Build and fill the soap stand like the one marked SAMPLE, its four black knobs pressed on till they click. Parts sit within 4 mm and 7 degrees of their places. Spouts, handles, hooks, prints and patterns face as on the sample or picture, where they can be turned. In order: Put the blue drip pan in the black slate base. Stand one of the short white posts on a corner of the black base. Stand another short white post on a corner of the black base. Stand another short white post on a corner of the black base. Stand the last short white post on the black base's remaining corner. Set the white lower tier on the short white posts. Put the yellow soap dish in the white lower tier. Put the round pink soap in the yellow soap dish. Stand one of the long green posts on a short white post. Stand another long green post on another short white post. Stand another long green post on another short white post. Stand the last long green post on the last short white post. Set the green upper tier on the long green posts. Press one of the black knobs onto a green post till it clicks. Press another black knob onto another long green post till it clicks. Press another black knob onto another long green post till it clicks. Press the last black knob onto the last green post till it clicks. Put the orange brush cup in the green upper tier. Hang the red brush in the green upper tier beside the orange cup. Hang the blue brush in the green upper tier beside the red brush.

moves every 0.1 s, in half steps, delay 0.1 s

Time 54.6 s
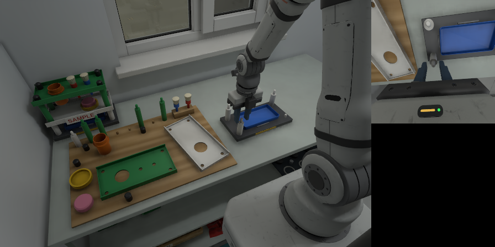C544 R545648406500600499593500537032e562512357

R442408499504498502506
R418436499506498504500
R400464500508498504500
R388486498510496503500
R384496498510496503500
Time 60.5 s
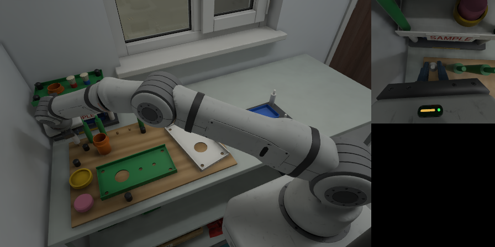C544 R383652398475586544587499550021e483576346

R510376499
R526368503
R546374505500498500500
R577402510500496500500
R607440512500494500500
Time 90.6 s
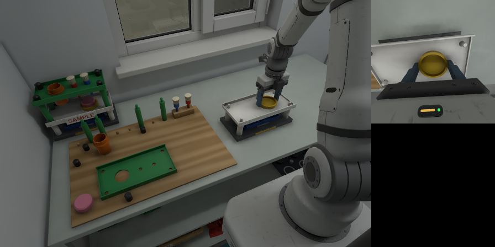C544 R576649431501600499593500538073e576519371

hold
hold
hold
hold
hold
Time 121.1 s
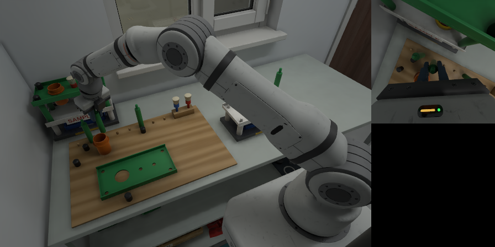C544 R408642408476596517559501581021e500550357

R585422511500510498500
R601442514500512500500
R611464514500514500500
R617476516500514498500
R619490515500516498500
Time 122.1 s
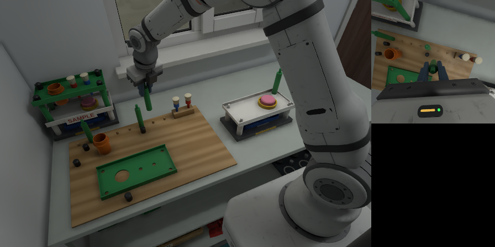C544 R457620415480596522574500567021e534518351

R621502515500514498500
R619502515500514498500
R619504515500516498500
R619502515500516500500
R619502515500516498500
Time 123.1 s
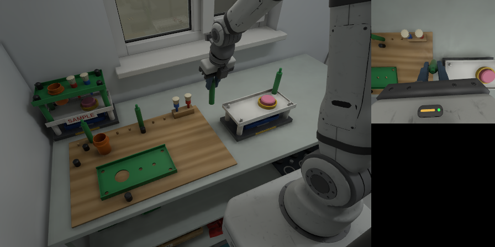C544 R518623425487596526589500545021e561508345

R567514508500510498500
R538512506
R516508501
hold
hold
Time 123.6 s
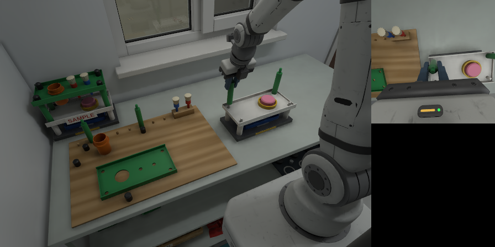C544 R536626428490596527593500538021e565508346

hold
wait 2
R498500500
R496506502500500502500
R496510502
R498512502
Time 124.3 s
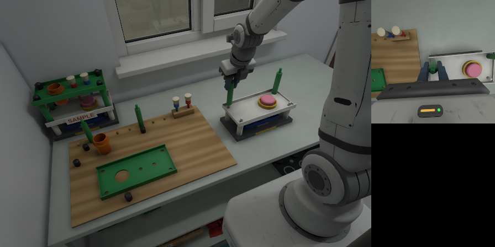C544 R535626428489596527593500538021e565508347

R500512500
R500512500
R500512500
R500514500
R500516500
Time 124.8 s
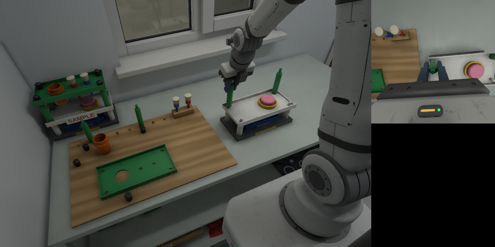C544 R535629428489596527593500538021e564508349

R500518500
R500520500
R500520500
R500522500
R500522502
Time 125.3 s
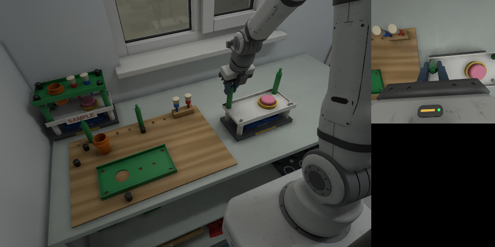C544 R535631428489596527593500538021e564509350

R500524500
R498502502500500500500
hold
hold
hold
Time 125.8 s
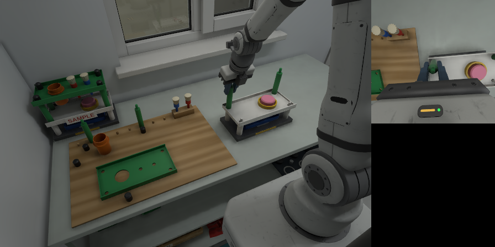C544 R535631428489596527593500538021e564509350

hold
hold
R500500500
hold
hold
hold
R500500500500500500511
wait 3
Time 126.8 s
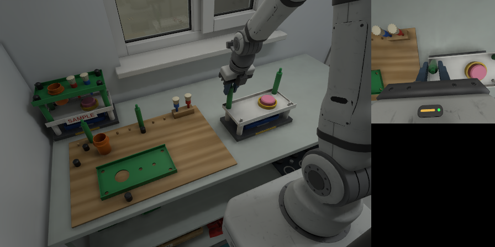C544 R535631428489596527593500538030e564509350

hold
hold
R500476500
R498450500
R492420500498500500500
R482410499498498498500
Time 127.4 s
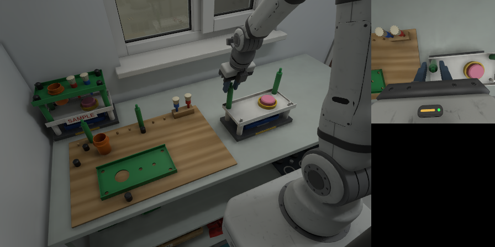C544 R535627428489596527593500538032e565508347

R454434499496494498500
R424472496494490496506
R400506498490488497500
R388522498490486497500
R386528494490484497500
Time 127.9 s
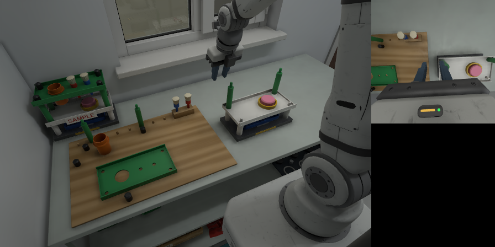C544 R521614427490597522590500543032e562507344

R384528494492484494500
R384528494492486494500
R386528494490486497500
R386526494490484497500
R386526496492484494500
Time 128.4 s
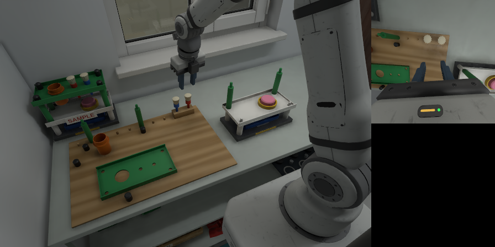C544 R492622425492599513584500555038e545515355

R384526496492486494500
R386528496492486494500
R388528496492484494500
R388526494492484494500
R396526496492486494500
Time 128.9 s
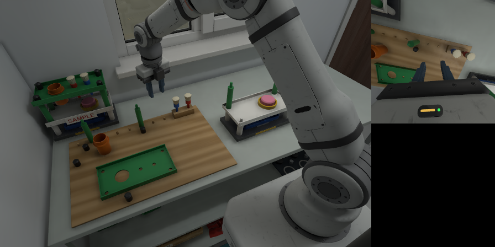C544 R466628424496600505577499564038e526529364

R410528497494488496500
R444528499
R472524498500498500500
R494512498500500500500
hold
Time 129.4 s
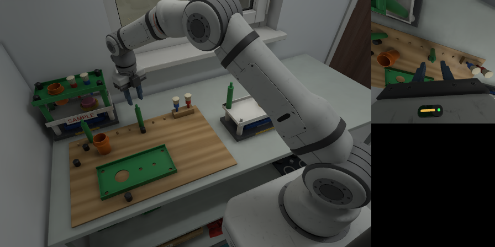C544 R444635422501600500570500571038e512544368

hold
hold
hold
R500520500
R500540502500498502500
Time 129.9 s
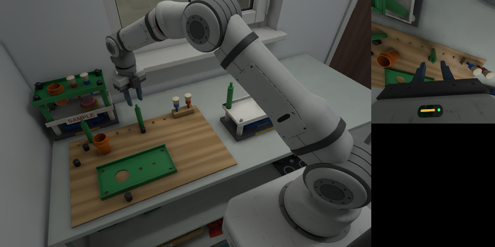C544 R444636422501600500570500572038e512544368

R500558502
R502560500
R502554498
R500540500
R500522500
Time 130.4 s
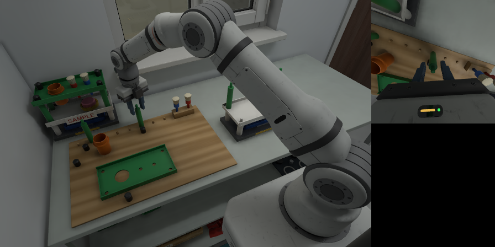C544 R444649422500600500569500572038e509549370

hold
hold
hold
R500500500500500500473
hold
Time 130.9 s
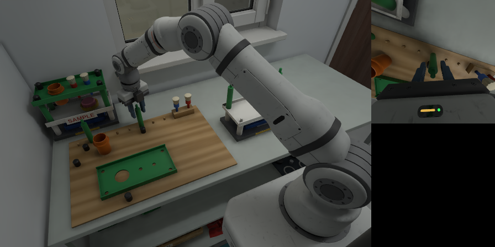C544 R444651422500600500569500572038e509550371

hold
hold
hold
hold
R500496500
R500482500
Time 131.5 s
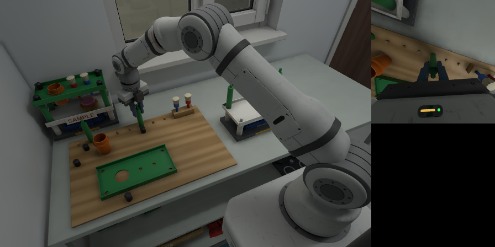C544 R444651422500600500569500572021e509550371

R504464500
R524444495500502500500
R548432491500506500500
R577436486500510500500
R599448480500512498500
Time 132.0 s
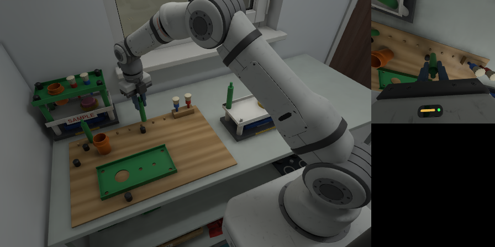C544 R448642421500600500570500571021e514543368

R611462478500514498500
R615470478500514498500
R617478477500514498500
R617482477500514498500
R617484477500514500500
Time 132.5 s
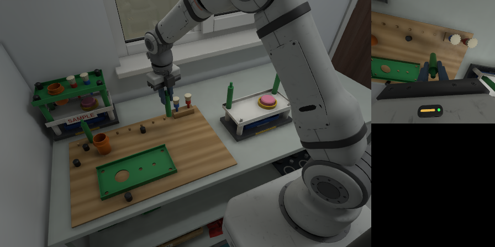C544 R479632417500600500579500561021e531524361

R617484477500514500500
R617484477500514498500
R617484477498514498500
R615486478498514498500
R617486477500514498500
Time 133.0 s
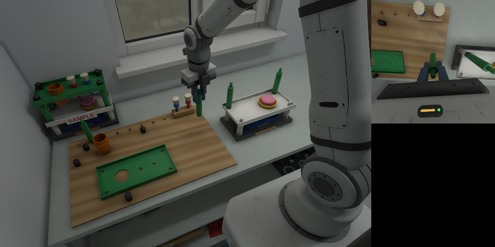C544 R508628412500600500586500551021e549513352

R617486477500514498500
R615488478500514498500
R607492480500512498500
R595498483500512498500
R567502488
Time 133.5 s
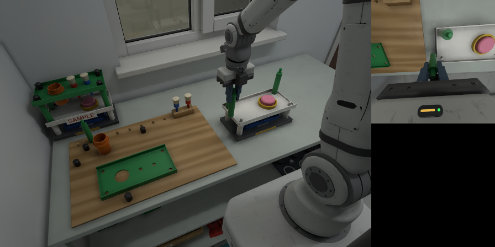C544 R537625407500600500591500540021e564507342

R540506494500504500500
R516506497
R506502500
hold
hold
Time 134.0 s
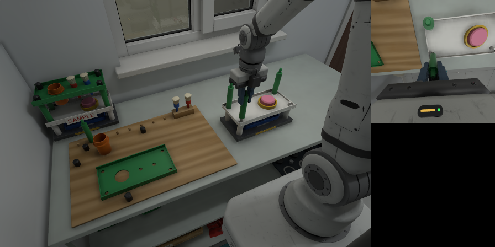C544 R545626405500600500593500538021e567506340

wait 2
R500504502
R500508502
R500512502
R500512500
R502512500
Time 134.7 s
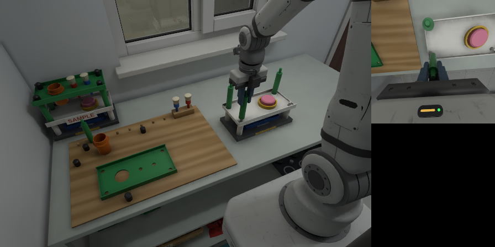C544 R545628406500600500593500538021e567506341

R502512500
R500512500
R500514500
R500516500
R500518500
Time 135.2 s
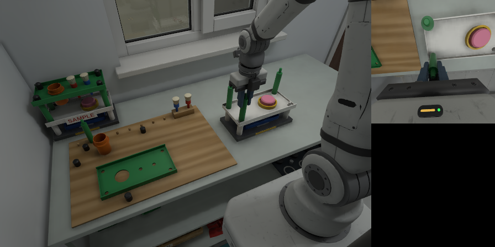C544 R545630406500600500593500538021e566506343

R500520500
R500520500
R500520500
R500522500
R500526500
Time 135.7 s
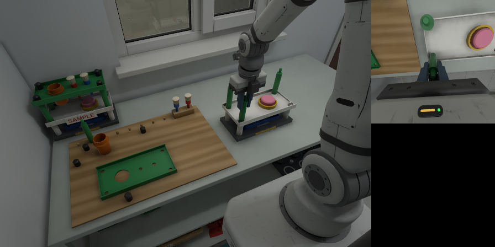C544 R545632406500600500593500538021e566507345

R500500502
hold
hold
hold
hold
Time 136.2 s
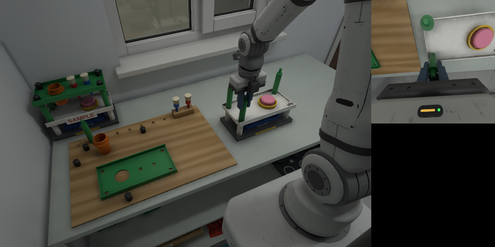C544 R545632406500600500593500538021e566507344

hold
R500502500500500498511
hold
hold
R500500500502500500500
hold
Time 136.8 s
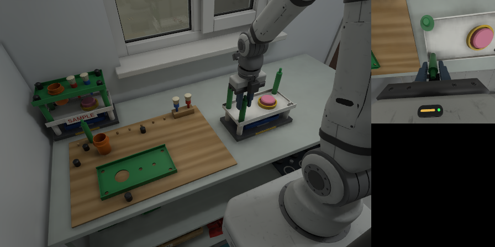C544 R545632406501600500593499538032e565507345

hold
hold
hold
R500478500
R500452500
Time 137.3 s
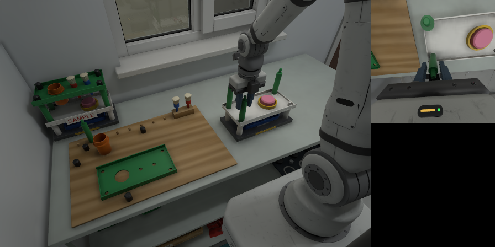C544 R545632406501600500593499538032e566507344

R496422500
R484410499500498500500
R456428500502494502500
R426460500504490502506
R402492503506488504500
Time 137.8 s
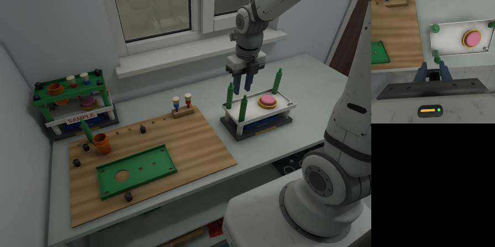C544 R539614406500600502592499540032e568504333

R390508502508486504500
R386516502508484506500
R384518500508484506500
R384518502508484508500
R384516500508484508500
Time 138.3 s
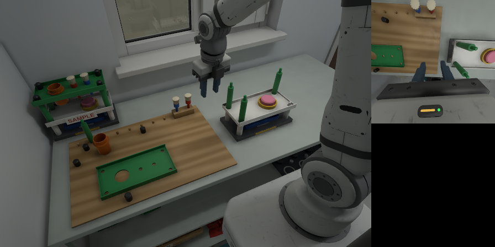C544 R511616405496600508586499551038e560506338

R384516500506484508500
R382516501506484506500
R382518503506486506500
R382518501508486508500
R384516500508484508500
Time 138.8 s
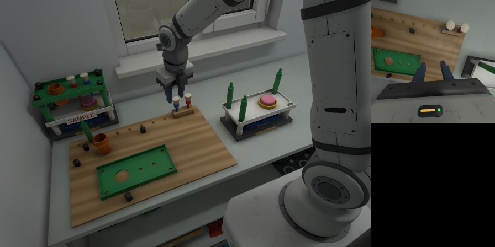C544 R482620405490599513578499562038e546511344

R384516500506484508500
R384516500506484508500
R384518500507484510500
R384516500507484510500
R384516500506484508500
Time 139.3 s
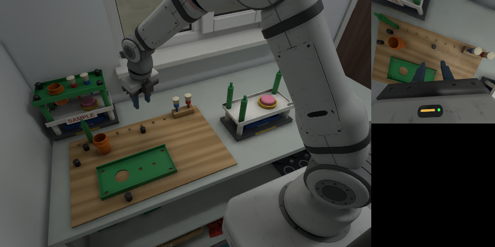C544 R455624404483597517570500572038e530519348

R382516501506484508500
R382516501506484508500
R384514500507484510500
R384516500507484510500
R384516500505486510500
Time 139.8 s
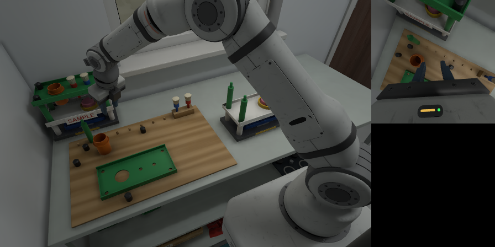C544 R422628403473594519558500582038e514532352

R386516500505486510500
R396516500504486508500
R412518501504488508500
R442520501502492506500
R472520502
